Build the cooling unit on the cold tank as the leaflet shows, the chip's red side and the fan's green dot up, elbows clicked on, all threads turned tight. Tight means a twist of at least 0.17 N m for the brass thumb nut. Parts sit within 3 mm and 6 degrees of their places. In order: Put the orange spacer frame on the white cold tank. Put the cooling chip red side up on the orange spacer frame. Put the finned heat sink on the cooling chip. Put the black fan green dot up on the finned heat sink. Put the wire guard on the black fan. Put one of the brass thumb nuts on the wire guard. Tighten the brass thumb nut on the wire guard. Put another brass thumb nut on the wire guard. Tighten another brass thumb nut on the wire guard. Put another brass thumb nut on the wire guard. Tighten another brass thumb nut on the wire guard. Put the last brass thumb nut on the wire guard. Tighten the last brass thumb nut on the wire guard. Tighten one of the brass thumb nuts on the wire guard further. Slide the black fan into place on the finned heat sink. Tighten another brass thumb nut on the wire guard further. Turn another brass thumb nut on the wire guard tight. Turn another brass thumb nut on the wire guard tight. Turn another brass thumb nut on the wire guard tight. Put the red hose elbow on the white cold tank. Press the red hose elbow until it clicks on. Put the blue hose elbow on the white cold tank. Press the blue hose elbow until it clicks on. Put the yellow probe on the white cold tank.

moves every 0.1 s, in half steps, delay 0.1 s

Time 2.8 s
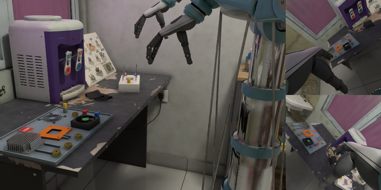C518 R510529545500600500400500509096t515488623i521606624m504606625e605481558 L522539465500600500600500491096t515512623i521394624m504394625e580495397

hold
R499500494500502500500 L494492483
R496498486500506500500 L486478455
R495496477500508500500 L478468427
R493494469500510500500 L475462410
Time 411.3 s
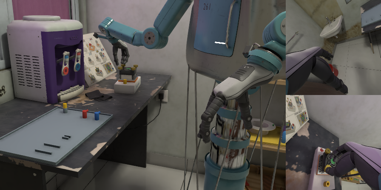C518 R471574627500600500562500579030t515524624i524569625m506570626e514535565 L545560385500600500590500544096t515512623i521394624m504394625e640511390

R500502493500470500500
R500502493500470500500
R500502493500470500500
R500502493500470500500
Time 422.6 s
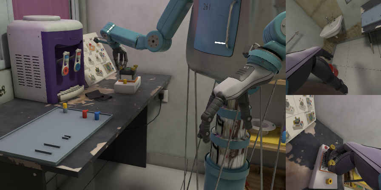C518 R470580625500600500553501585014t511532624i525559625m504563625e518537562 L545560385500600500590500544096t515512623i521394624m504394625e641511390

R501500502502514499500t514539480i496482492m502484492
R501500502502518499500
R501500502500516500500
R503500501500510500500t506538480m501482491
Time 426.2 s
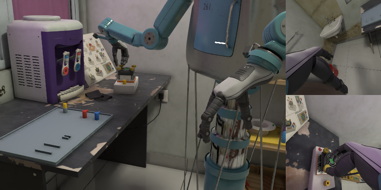C518 R471574625500600500561500579031t515524624i524570625m506570625e514535562 L545560385500600500590500544096t515512623i521394624m504394625e640511390

R504476500500428500500e573530511
R507478500500428500500e573524516
R509480504500428500500
R512484504498428501500
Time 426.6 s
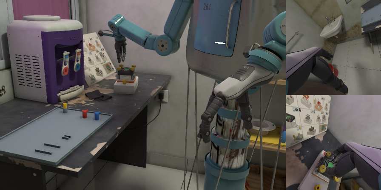C518 R472570625500600500513500599031t515524624i524570625m506570625e528541564 L546560385500600500590500544096t515512623i521394624m504394625e640511390

R518490506498428501500
R521496508500428500500
R521504511500426500500
R518510510498426501500
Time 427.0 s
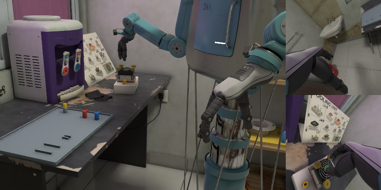C518 R475568626500600500460500592031t515524624i524570625m506570625e544543570 L546560385500600500590500544096t515512623i521394624m504394625e640511390

R516514511498428501500e576476554
R514518510500428500500
R509520511500428500500
R506522510498428501500
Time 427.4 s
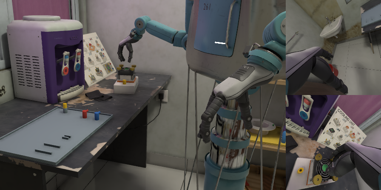C518 R479571629501600501418500558031t515524624i524570625m506570625e560538582 L546560385500600500590500544096t515512623i521394624m504394625e641511390

R504522507498428501500
R503522505498432501500
R499514503498458501500
R498504501498484501500
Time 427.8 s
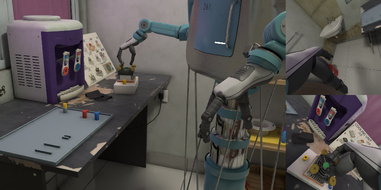C518 R479575630500600500401500512031t515524624i524570625m506570625e566529594 L546560386500600500590500544096t515512623i521394624m504394625e641511390

hold
hold
Rt500497500i500503500m500503500
Rt500492500i500508500m500509500
Rt500486500i500513500m500514500
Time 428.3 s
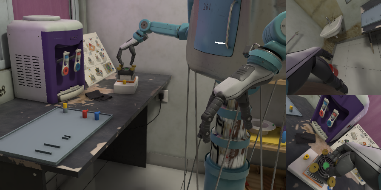C518 R479575630500600500400500508032t515523624i524570625m506570625e565528596 L546560386500600500590500544096t515512623i521394624m504394625e640511390

Rt500483500i500517500m500517500
Rt500482500i500518500m500518500
Rt500481500i500518500m500518500
Rt501482499i500515500m500518500
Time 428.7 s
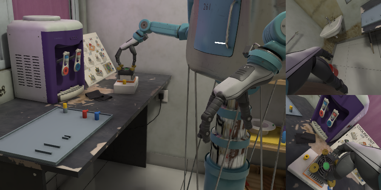C518 R479575630500600500400500509067t515506625i524588626m507588626e565528596 L546560385500600500590500544096t515512623i521394624m504394625e640511390

Rt501488498
Ri500506499
hold
Rt500501500i500499500m500498499
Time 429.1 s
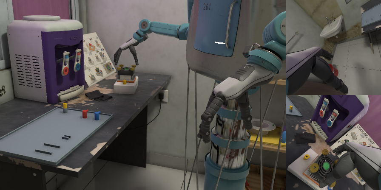C518 R479575630500600500400500509096t515489623i524604625m507606626e565528596 L546560385500600500590500544096t515512623i521394624m504394625e640511390

Rt500502501
Rm500498500
hold
Ri500504499
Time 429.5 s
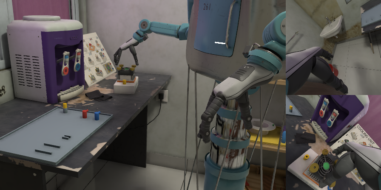C518 R479575630500600500400500509096t515490624i524599626m507604625e565528596 L546560385500600500590500544096t515512623i521394624m504394625e640511390

hold
hold
R500518500
R498534501502500499500
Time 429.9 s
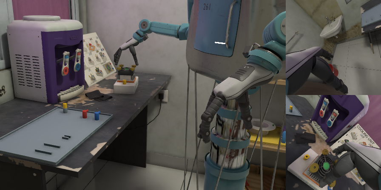C518 R479575630500600500400500509096t515490624i524603625m507604626e565528596 L546560385500600500590500544096t515512623i521394624m504394625e640511390

R498540501
R500536500
R500528500
R500520500
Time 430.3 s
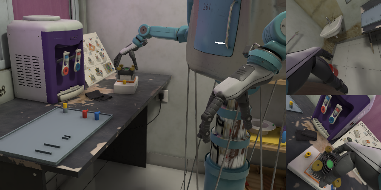C518 R479583630500600500400500509096t515490624i524603625m507604626e564529594 L545560386500600500590500544096t515512623i521394624m504394625e640511390

R500512500
R500504500
hold
hold
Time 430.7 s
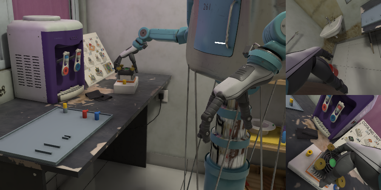C518 R479586630500600500400500509096t515490624i524603625m507604626e563530594 L546560385500600500590500544096t515512623i521394624m504394625e640511390

Rt500506500i500496500m500496499
Rm500496499
Rt500506500i500496500m500495500
Rt500505500i500496500m500494501
Rt499506500i500495500m500494500
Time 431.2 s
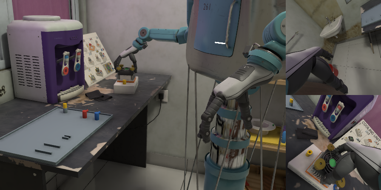C518 R479586630500600500400500509088t516497624i524599625m506600625e563530594 L546560385500600500590500544096t515512623i521394624m504394625e640511390

Rt499506500m500495500
Rt500501500i500496500m500495500
Ri500496500m500495500
Ri500495500m500499500
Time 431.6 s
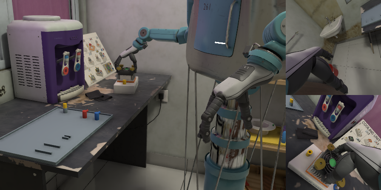C518 R479586630500600500400500509078t515500624i524594625m506593625e563530594 L546560385500600500590500544096t515512623i521394624m504394625e640511390

Rt500508501i500498500m500498500
Rt500522501i500493501m500492500
Rt501534498i499487501m500486499
Rt502537496i499484500m500483498
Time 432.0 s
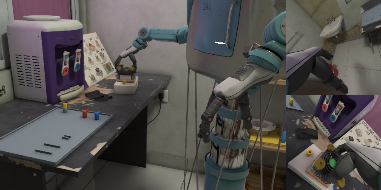C518 R479586630500600500400500509075t515502625i524592626m506592625e563530594 L546560385500600500590500544096t515512623i521394624m504394625e640511390

Ri499483500
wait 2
R500500504501498502500
R504500510
R506500513500498500500
R507500515500496500500
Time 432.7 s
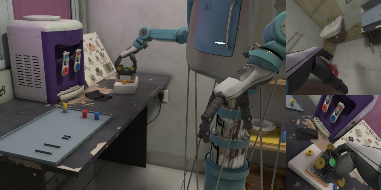C518 R479586631500600500400500508074t517503625i524592626m507592625e564530594 L546560385500600500590500544096t515512623i521394624m504394625e641511390

R509500518t499534496
R511500517501498502500
R511500517501498502500
R511500517500498500500t496533496
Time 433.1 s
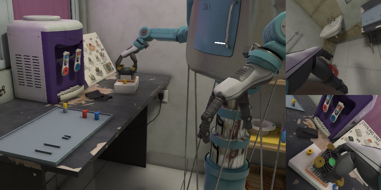C518 R480586633500600500400500505074t519504625i524593626m507592625e563529595 L545560385500600500590500544096t515512623i521394624m504394625e641511390

R511500517500496500500
R511500517
R511500517501496502500
R509500518t494533496
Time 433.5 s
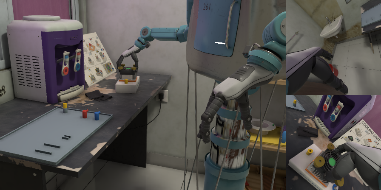C518 R482586635500600499400500503074t519504625i524593626m507592625e563528597 L545560385500600500590500544096t515512623i521394624m504394625e641511390

R509500518503496501500
R511500517
R508500514
hold
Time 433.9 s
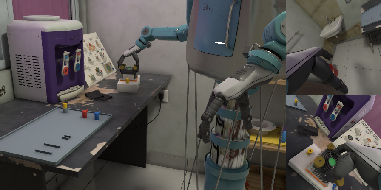C518 R483586637500600500400500501074t519504625i524593626m507592625e563527598 L545560385500600500590500544096t515512623i521394624m504394625e640511390

Rt493533496i499482500
hold
R501500502500500500500
hold
R501500502t492533496
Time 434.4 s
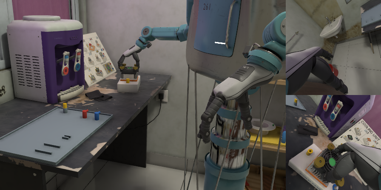C518 R483586638500600500400500502074t518503625i524592626m507592625e563527598 L545560385500600500590500544096t515512623i521394624m504394625e640511390

hold
R500500500500500500500
hold
hold
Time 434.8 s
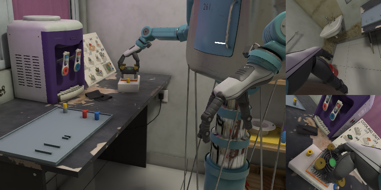C518 R483586637500600500400500503074t514503625i524592626m507592625e563527598 L545560385500600500590500544096t515512623i521394624m504394625e640511390

hold
Rt498532496i499484500
Rt499515500i500492501m500492500
Rt501500500i500501500m500500501
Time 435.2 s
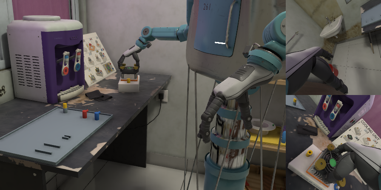C518 R483586637500600500400500503074t513503624i524592626m507592625e563527598 L545560385500600500590500544096t515512623i521394624m504394625e640511390

Rt501499500m500501500
Rt501499500i500502500m500502500
Rt500499500i500502500m500502499
Rt500498500i500503500m500503500
Rt500491500i500508500m500508500
Rt501491500m500508500
hold
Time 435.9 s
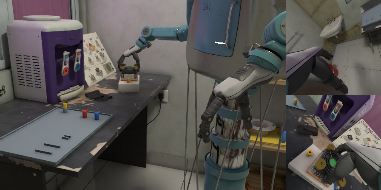C518 R483586638500600500400500502085t514498624i524598626m507598626e563527598 L546560385500600500590500544096t515512623i521394624m504394625e640511390

hold
hold
R502486503501498502500t501504500i499498500m500497500
R504474507501496502500t501509500i499493500m500491500
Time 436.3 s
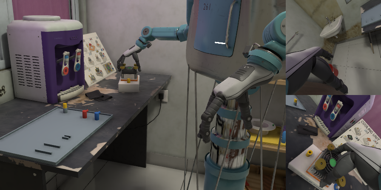C518 R483585638500600500400500502096t515491624i524603625m507603625e563527598 L546560385500600500590500544096t515512623i521394624m504394625e640511390

R503468505t500513500i500490500m500488500
R502464503t500512500i500490500m500488500
R508458509t500513500i500490500m500488500
R514456515t500514500i500489500m500488500
